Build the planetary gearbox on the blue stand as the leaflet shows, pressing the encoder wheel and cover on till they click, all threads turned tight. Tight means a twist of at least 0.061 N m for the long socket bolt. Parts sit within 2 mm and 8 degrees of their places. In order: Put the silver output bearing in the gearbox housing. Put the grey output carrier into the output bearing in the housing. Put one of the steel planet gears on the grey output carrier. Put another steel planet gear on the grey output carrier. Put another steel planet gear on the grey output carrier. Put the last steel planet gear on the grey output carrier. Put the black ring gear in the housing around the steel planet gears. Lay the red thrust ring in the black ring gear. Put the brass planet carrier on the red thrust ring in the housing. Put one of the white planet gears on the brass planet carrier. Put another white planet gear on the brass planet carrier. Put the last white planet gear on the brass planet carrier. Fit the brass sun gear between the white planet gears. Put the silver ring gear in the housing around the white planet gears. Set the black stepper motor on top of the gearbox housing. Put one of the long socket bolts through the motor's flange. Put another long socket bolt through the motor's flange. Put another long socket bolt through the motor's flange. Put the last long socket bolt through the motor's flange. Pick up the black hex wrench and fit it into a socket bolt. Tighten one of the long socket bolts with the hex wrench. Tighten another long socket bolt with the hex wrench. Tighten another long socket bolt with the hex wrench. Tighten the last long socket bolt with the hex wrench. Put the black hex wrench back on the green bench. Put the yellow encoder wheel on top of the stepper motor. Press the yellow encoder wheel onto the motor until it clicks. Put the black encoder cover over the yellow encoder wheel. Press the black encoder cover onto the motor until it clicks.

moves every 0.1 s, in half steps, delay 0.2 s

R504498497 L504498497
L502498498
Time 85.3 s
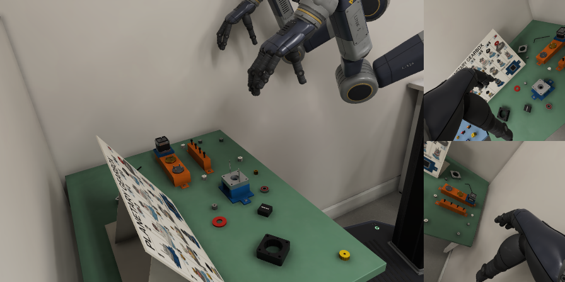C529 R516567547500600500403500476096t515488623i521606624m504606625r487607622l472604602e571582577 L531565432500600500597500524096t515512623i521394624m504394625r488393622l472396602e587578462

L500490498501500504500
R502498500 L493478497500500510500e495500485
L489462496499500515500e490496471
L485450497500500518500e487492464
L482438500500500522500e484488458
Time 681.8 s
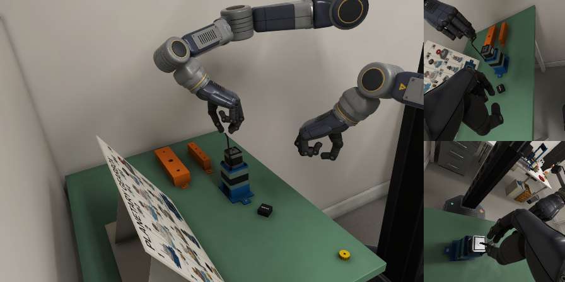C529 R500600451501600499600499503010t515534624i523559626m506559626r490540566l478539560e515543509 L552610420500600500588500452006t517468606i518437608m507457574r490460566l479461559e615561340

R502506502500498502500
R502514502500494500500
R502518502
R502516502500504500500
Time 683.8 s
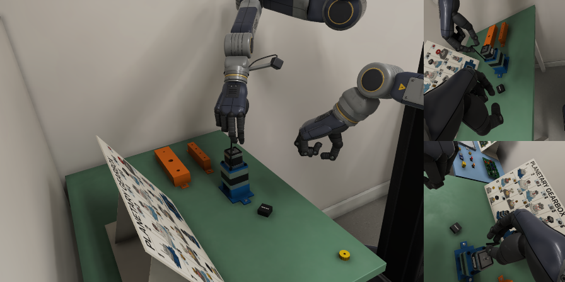C529 R509604444500600501469501405010t515534624i523559626m506560625r490540566l478539560e527527542 L552610421500600500588500452006t517468606i518437608m507457574r490460566l479461559e615561340

R495498483498570502500e473530454
R492498481498578502500m500499500e467532435
R489496478500590500500e461532414
R484498479500600500500e462524387
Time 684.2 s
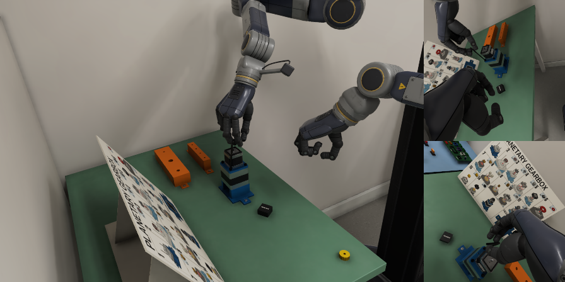C529 R509604441500600501431501428010t515534624i523559626m506560625r490540566l478539560e523531536 L552610421500600500588500452006t517468606i518437608m507457574r490460566l479461559e615561340

R480500482500604502500e470526378
R479498488502600502500e480528388
R484498493502584500500m500499500e490520410
R487500498502562500500
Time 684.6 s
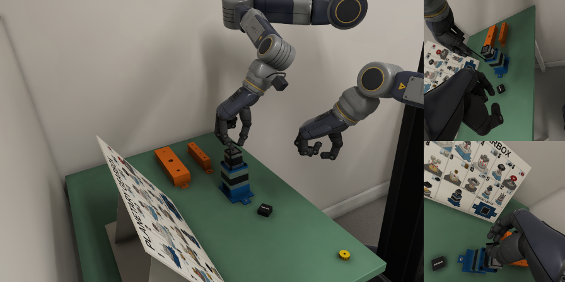C529 R505604437500600499400500491010t515534624i523559626m506560625r490540566l478539560e516537515 L552610421500600500588500452006t517468606i518437608m507457574r490460566l479461559e615561340

R494500503502534500500
hold
hold
hold
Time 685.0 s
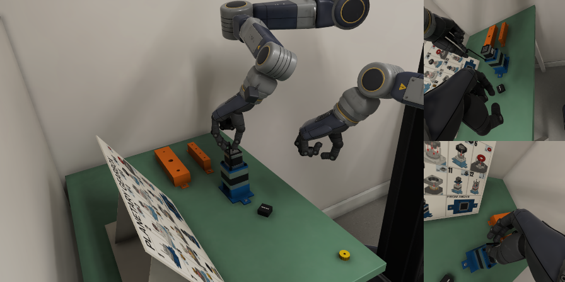C529 R502604435500600500407500537010t515534624i523559626m506559626r490540566l478539560e514540502 L552610420500600500588500452006t517468606i518437608m507457574r490460566l479461559e615561340

R502500500500474500500
R502500500500448500500m500499499
R502496502500438500500e503482558
R503492504500434500500m500501500
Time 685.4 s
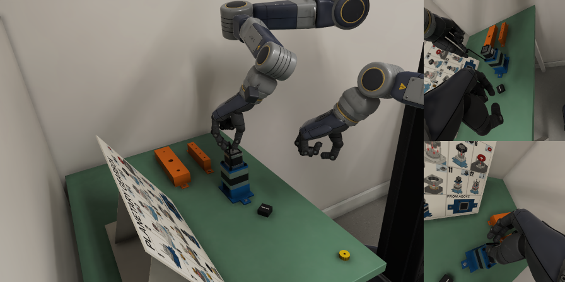C529 R502604435500600500405500530009t515534624i523559626m506559626r490540566l478539560e514540503 L552610420500600500588500452006t517468606i518437608m507457574r490460566l479461559e615561340

R504486501498430500500e512476571
R504480501498428500500e517476574
R505484503500418500500t500499500e523482577
R505490503500408500500e528478578
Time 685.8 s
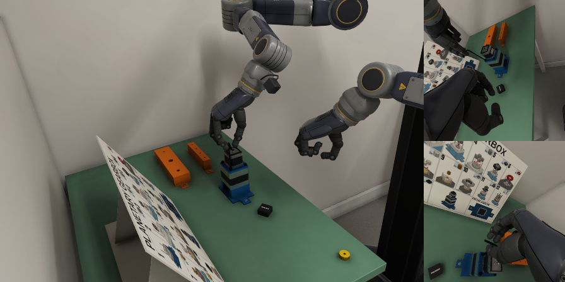C529 R502602435500600500402500481009t515535624i523559626m506559625r490540566l478539560e516536517 L552610421500600500588500452006t517468606i518437608m507457574r490460566l479461559e615561340

R505494503498414498500e526470560
R503494504498426498500
R502498502498434500500
R502498502498436500500
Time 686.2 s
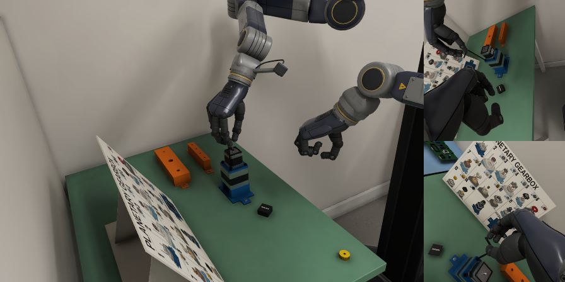C529 R503600436500600501432501427010t515534624i523559626m506560625r490540566l478539560e521530532 L552610421500600500588500452006t517468606i518437608m507457574r490460566l479461559e615561340

R500498502500436500500
R503498504500436500500e498548502
R503500504500434500500e495550495
R503500504500424500500
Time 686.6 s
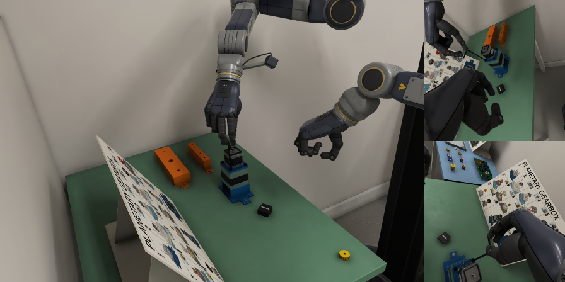C529 R503600436500600501475501403010t515534624i523559626m506560625r490540566l478539560e523533537 L552610421500600500588500452006t517468606i518437608m507457574r490460566l479461559e615561340

R503500504500412500500e481550453
R503500504500402500500
R500498502500392500500e469516406
R500498502500388500500
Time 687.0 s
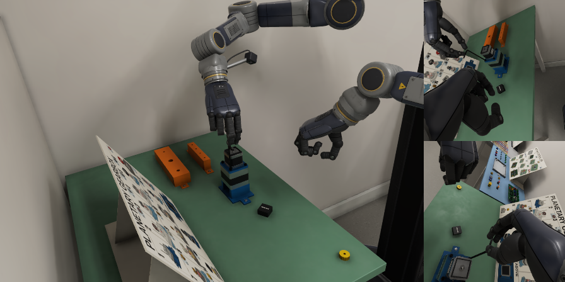C529 R503600437500600500530500405010t515534624i523559626m506560625r490540566l478539560e521544532 L552610421500600500588500452006t517468606i518437608m507457574r490460566l479461559e615561340

R498498502500386502500e476488380
R500500502502394502500
R500498502502414502500
R500498502502440502500
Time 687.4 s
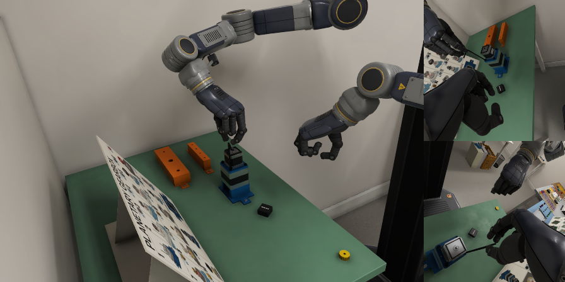C529 R503600438500600499590499457010t515534624i523559626m506560625r490540566l478539560e515546511 L552610421500600500588500452006t517468606i518437608m507457574r490460566l479461559e615561340

R498498502502470502500
hold
hold
R502498502
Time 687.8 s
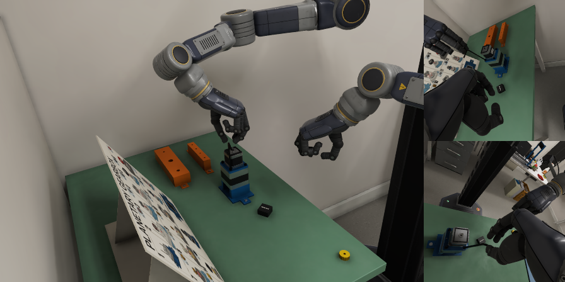C529 R502600437501600499600499502010t515534624i523559626m506560625r490540566l478539560e515545497 L552610420500600500588500452006t517468606i518437608m507457574r490460566l479461559e615561340

R502500502500498502500
R502506500500490502500e501494485
R502514500500488500500
R502518500
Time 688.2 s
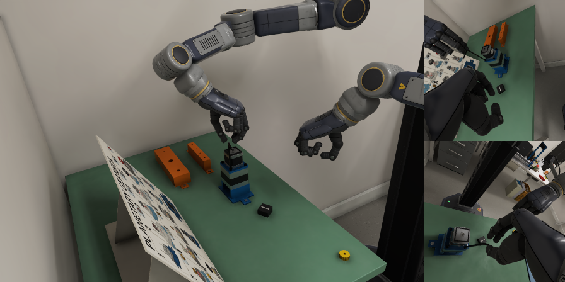C529 R502600438500600500600500503010t515534624i523559626m506560625r490540566l478539560e515544497 L552610421500600500588500452006t517468606i518437608m507457574r490460566l479461559e615561340

R502516502500510500500
R505506503500536502500
R503500504500564502500e497508560
R498500502498586500500
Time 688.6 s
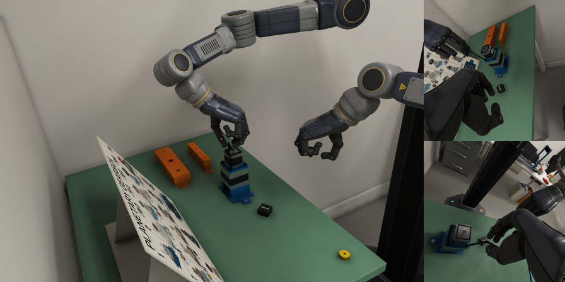C529 R502603437500600500600500505010t515534624i523559626m506560625r490540566l478539560e515545495 L552610420500600500588500452006t517468606i518437608m507457574r490460566l479461559e615561340

R493498504498598500500e508516594
R487498505498604500500e515512597
R483498505498606500500t500501500m500499500e524504599
R483498507498606500500e526492591
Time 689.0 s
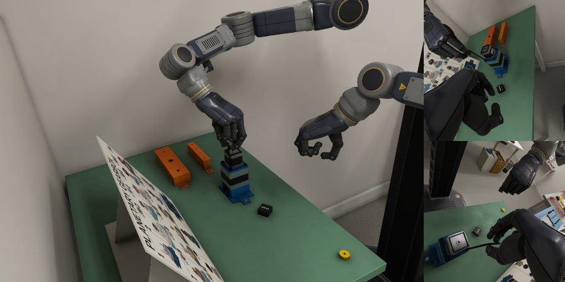C529 R501604438499600501586501449011t515534624i523559626m506560625r490540566l478539560e516548513 L552610421500600500588500452006t517468606i518437608m507457574r490460566l479461559e615561340

R486498511498602500500e528478582
R488498513498596500500e525462564
R491498514498590500500e521434545
R494498513498578500500e512416522
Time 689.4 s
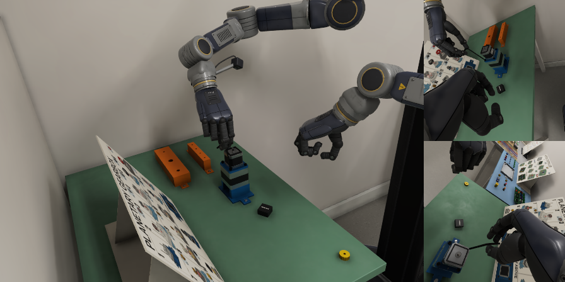C529 R497604439500600501525501403010t515534625i523559626m506560625r490540566l478539560e521546532 L552610421500600500588500452006t517468606i518437608m507457574r490460566l479461559e615561340

R498498513498568500500e509418506
R500498512500562500500e506448499
R500498512500562500500t501501500e501474496
R502498512500562500500
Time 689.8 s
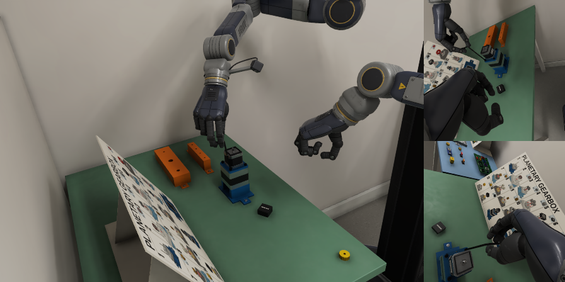C529 R496604442500600500466500406010t515534625i523559626m506560626r490540566l478539560e524530538 L552610421500600500588500452006t517468606i518437608m507457574r490460566l479461559e615561340

R502498512500562500500
R505500513500568500500t500501499m500499499
R507500515500582502500e479520465
R511498516500596502500e470516443
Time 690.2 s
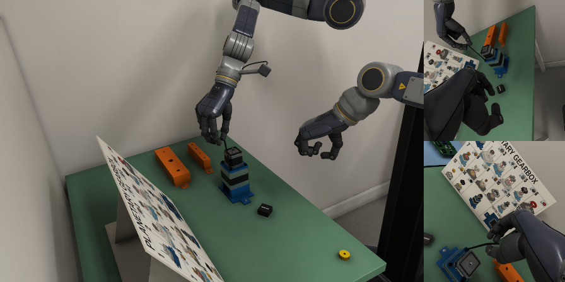C529 R496604445500600501428501430010t515534625i523559626m506560626r490540566l478539560e524526537 L552610421500600500588500452006t517468606i518437608m507457574r490460566l479461559e615561340

R515498513500602500500t500501500e467516423
R516498511500600500500e470518410
R518500509502584500500m500499500e477520423
R515498505502562500500e486518438
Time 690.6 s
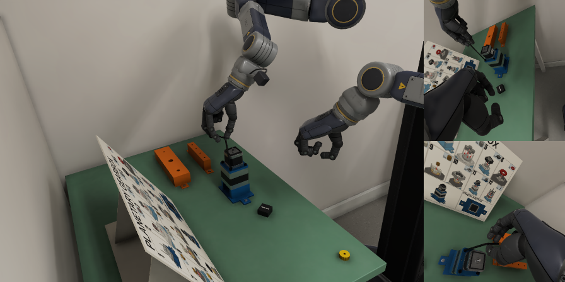C529 R497603448500600500400500490010t515534624i523559626m506559625r490540566l478539560e519530526 L552610421500600500588500452006t517468606i518437608m507457574r490460566l479461559e615561340

R509500504502534500500
hold
hold
hold
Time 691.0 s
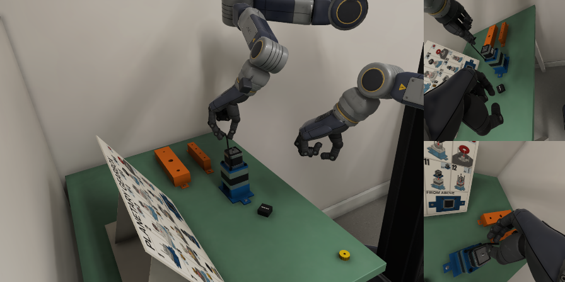C529 R500604449499600500407499537009t515535624i523559626m506559625r490540566l478539560e516533514 L552610420500600500588500452006t517468606i518437608m507457574r490460566l479461559e615561340

R502500500500476500500
R502498500500452500500
R504496501500440500500m500500501e515480554
R504492501500436500500t500499500m500501500
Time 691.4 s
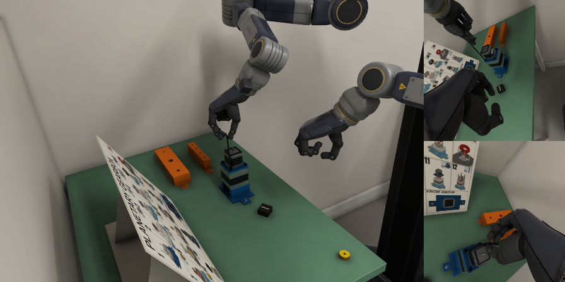C529 R500604449500600500405500530009t515535624i523559626m506559625r490540566l478539560e516533516 L552610420500600500588500452006t517468606i518437608m507457574r490460566l479461559e615561340

R504486501500434500500m500501500
R504482501500432500500e530474568
R505484503498428500500e535474566
R505490503498426500500e537482562
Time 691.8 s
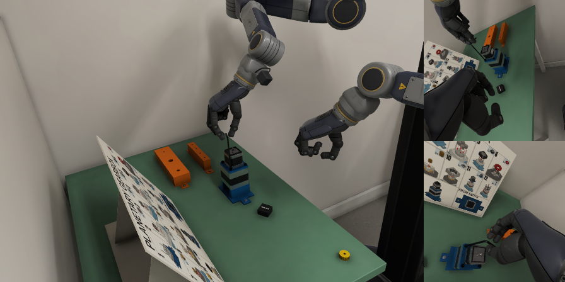C529 R500602449500600501401500484009t515534624i523559626m506559625r490540566l478539560e520529529 L552610421500600500588500452006t517468606i518437608m507457574r490460566l479461559e615561340

R505494503500426498500e531500553
R504496501500430498500
R502498502498436500500
R502500502498440500500
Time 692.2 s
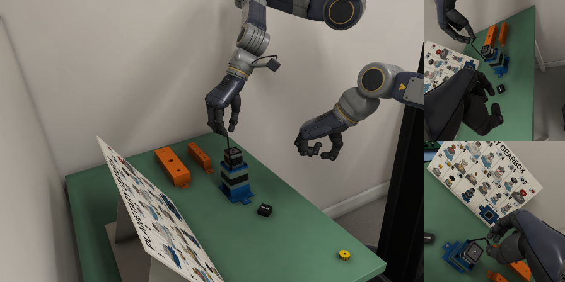C529 R501600450500600501424501435010t515534624i523559626m506559625r490540566l478539560e527525542 L552610421500600500588500452006t517468606i518437608m507457574r490460566l479461559e615561340

R502498502500440500500
R502498502500436500500
R503498504500434500500
R505498503500434500500
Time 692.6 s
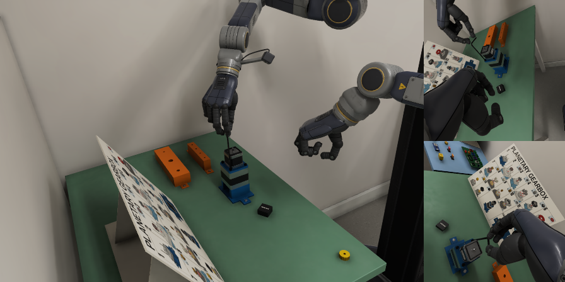C529 R501600450500600501462500408010t515534624i523559626m506559625r490540566l478539560e530528547 L552610421500600500588500452006t517468606i518437608m507457574r490460566l479461559e615561340

R503500504500422500500e480554473
R503500504500408500500
R502500502500396500500e459530428
R500500502500390500500
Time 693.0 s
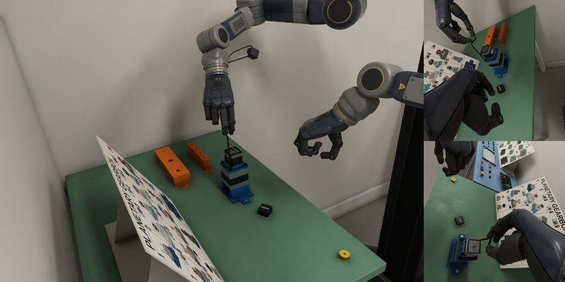C529 R501600451500600500513500401010t515534624i523559626m506559625r490540566l478539560e528541545 L552610421500600499588500452006t517468606i518437608m507457574r490460566l479461559e615561340

R498498502502386502500e454496393
R500500502502386502500
R500498502502398502500e471488394
R500498502502418502500
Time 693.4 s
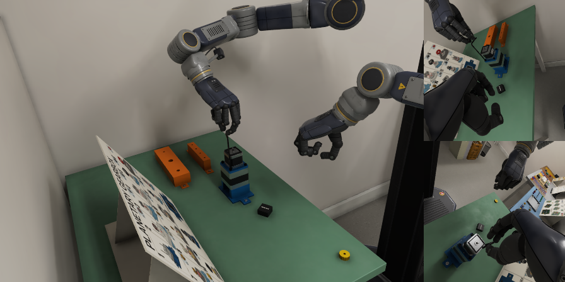C529 R501600451500600500580500440010t515534624i523559626m506559625r490540566l478539560e519546527 L552610421500600499588500452006t517468606i518437608m507457574r490460566l479461559e615561340

R500498502502446502500
hold
hold
hold
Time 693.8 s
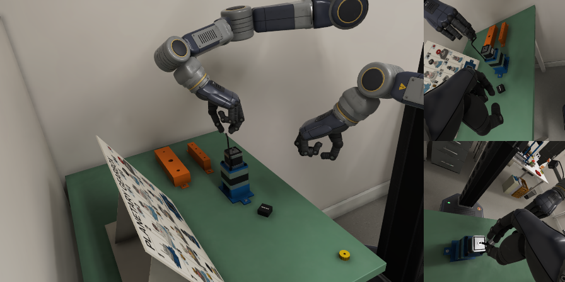C529 R501600451500600500600500497010t515534624i523559626m506559625r490540566l478539560e515544511 L552610420500600500588500452006t517468606i518437608m507457574r490460566l479461559e615561340

R500504502500498500500e498494492
R502512502500496500500
R502516502
R504516501500504500500
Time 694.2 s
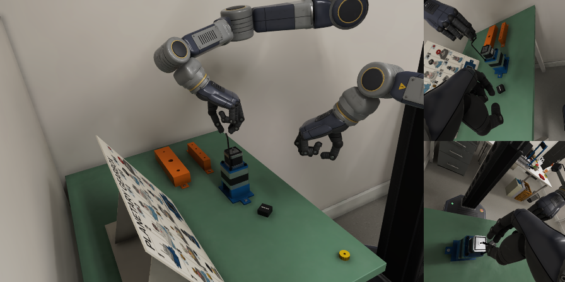C529 R500600451500600500600500500010t515534624i523559626m506559625r490540566l478539560e515543510 L552610421500600500588500452006t517468606i518437608m507457574r490460566l479461559e615561340

R504510501500526500500
R504504501500550502500
R510500500500576502500e514508571
R516498501500594500500e524510593
